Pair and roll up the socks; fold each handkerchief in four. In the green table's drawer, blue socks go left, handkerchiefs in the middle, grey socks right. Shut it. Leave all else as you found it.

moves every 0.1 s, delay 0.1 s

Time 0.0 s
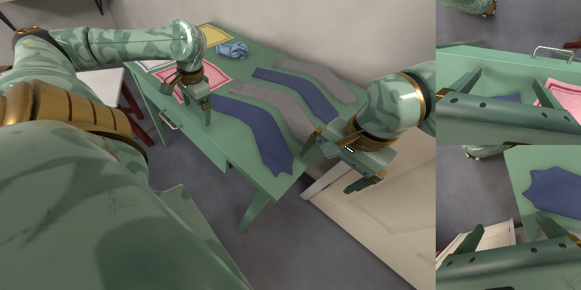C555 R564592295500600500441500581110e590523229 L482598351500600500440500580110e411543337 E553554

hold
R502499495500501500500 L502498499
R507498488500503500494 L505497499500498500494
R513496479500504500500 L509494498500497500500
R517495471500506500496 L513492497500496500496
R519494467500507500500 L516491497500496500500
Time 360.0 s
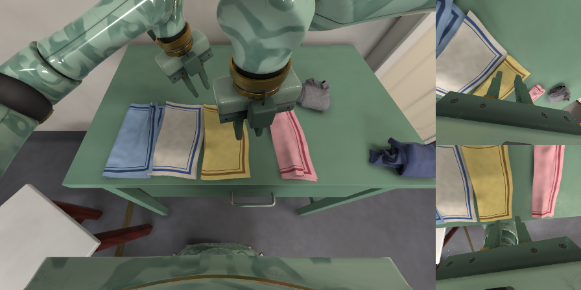C560 R519569297506600503598493517029e588511296 L489580338526596508579475556029e415551300 E500560

R542494510499497501500 L506498493499490498500
R544495510499497502500 L506499492499490499500
R546496511499497502500 L507498492499490499500
R548497512499497501503 L507498491499489499500
R550497513499497501500 L506499491498489499500
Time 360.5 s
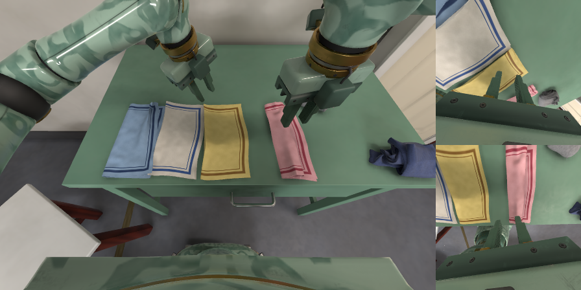C560 R543567303502600501597498523029e611513282 L492580334526596511566474571029e414550300 E500560

R550497512499498501500 L507499491498490499500
R543498510499498501500 L507499492499493499500
R532499508 L504499494499495499500
R517500505500499500500 L501499497500497499500
hold
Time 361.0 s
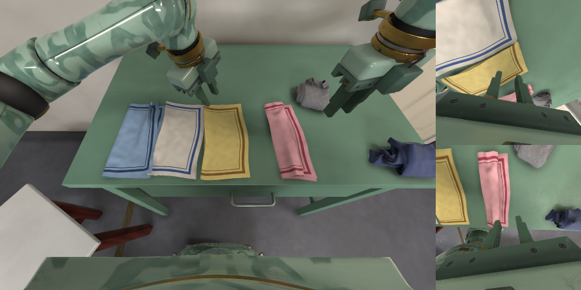C560 R562566308499600500597501526032e623516269 L495579330526596513556474579029e415548300 E500560

R500499500500500499500 L500500499500500500500
hold
hold
hold
B497500500
B488500500
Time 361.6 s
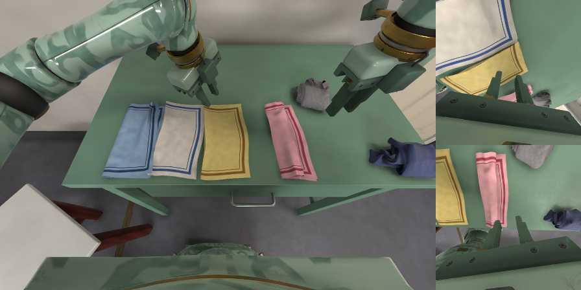C560 R563566308500600500597500526032e623516268 L495580330526596513556474579029e415548300 E500560

B476500500
B464500500
B454500500
B446500500
B439500500
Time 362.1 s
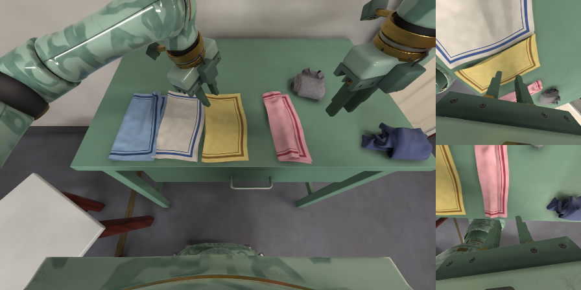C560 R563566308500600500597500526032e623516265 L495580330526596513556474579029e415548297 E500560

B437500500
B435501501
B438501501
B444500500
B450500500
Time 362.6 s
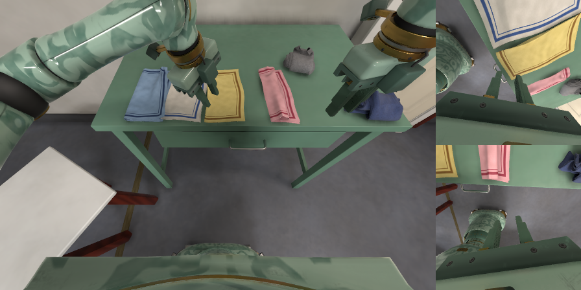C560 R563566309500600500597500526032e623516269 L495579330526596513556474579029e415549301 E500560

B460500500
B471500500
B484500500
hold
hold
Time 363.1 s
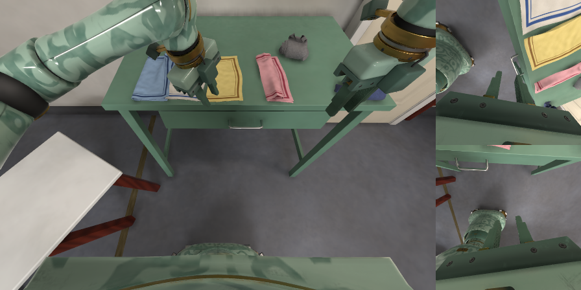C560 R563566309500600500597500526032e623516269 L495579330526596513556474579029e415549301 E500560

hold
hold
L505504499501497500500
L510511500503493500500
L516517500505490501500
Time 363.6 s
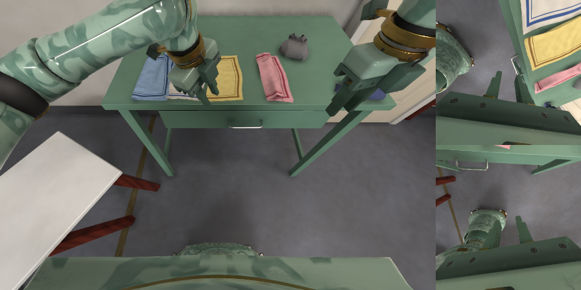C560 R563566308500600500597500526032e623516269 L497581330526595515553473580029e416550301 E500560

L519521500506487501500
L521522500506486501500
L522523500506485501500
L522522500507486501500
L521522499507486501500
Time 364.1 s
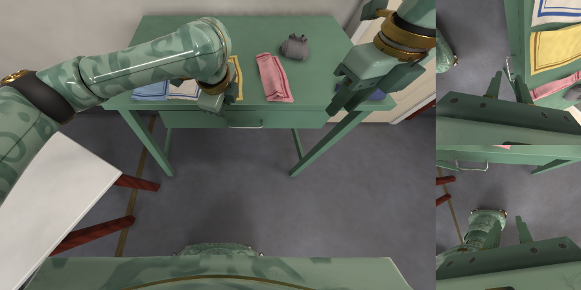C560 R563566308500600500597500526032e623516269 L507593331518593531533465588029e428554302 E500560

L521523499507485501500
L521523500507485501500
L521522500506486501500
L520522499506486501500
L516518499505489501500
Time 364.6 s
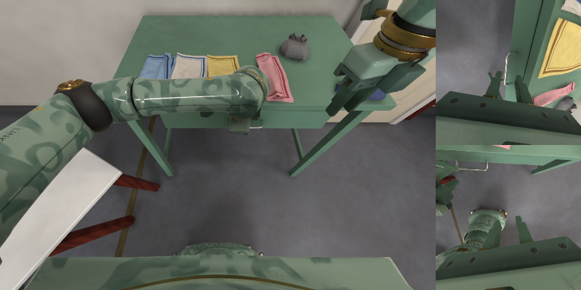C560 R563566308500600500597500526032e623516269 L519605331506589545509454588029e445559301 E500560

L512512499504492500500
L506506499
L502502499501499500500
hold
hold
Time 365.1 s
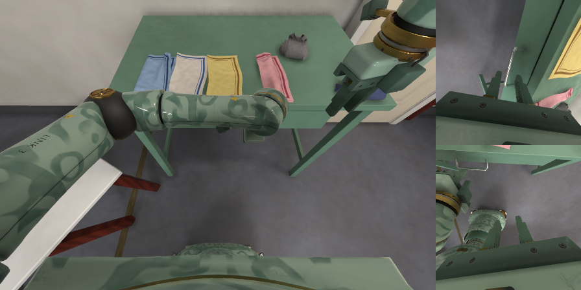C560 R563566308500600500597500526032e623516269 L523610331500587550501450587029e450561300 E500560

hold
hold
L499499499
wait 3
L499504502
L499509505
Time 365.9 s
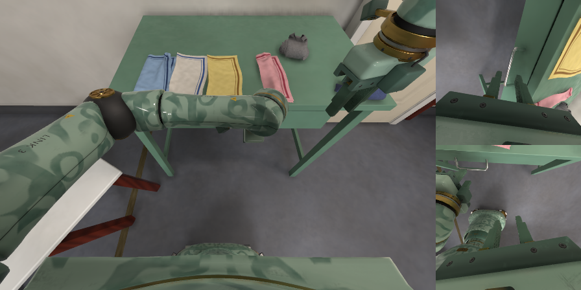C560 R563566308500600500597500526032e623516269 L523610331501587550501450587029e450562300 E500560

L500515509
L501519511
L500520512
L500520511
L500516509
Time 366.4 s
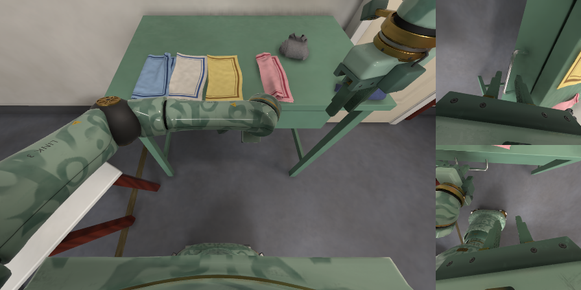C560 R563566308500600500597500526032e623516269 L523619336500587550501450587029e451565298 E500560

L500511506
L500505503
L500501501
hold
hold
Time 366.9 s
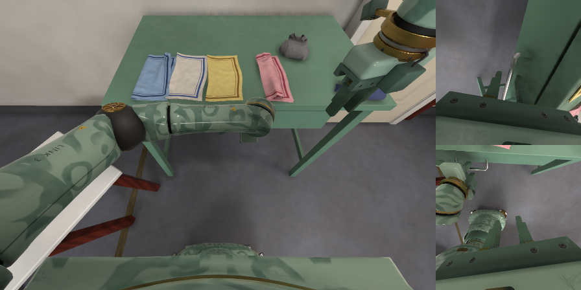C560 R563566308500600500597500526032e623516269 L523624339500587550501450587029e452567297 E500560

L500500499
L500501498500500500479
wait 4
L500501499500500500497
hold
hold
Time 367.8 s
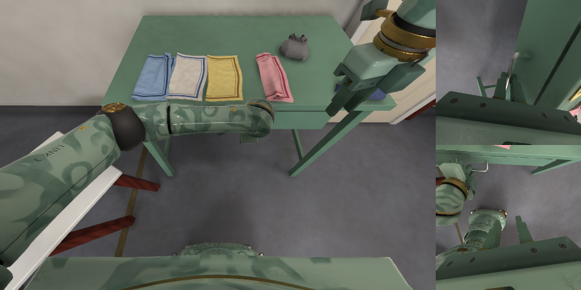C560 R563566308500600500597500526032e623516269 L523624339500586550500450586010e452567297 E500560

L500501497
L500501495
L500501493
L500501492
L500501494
hold
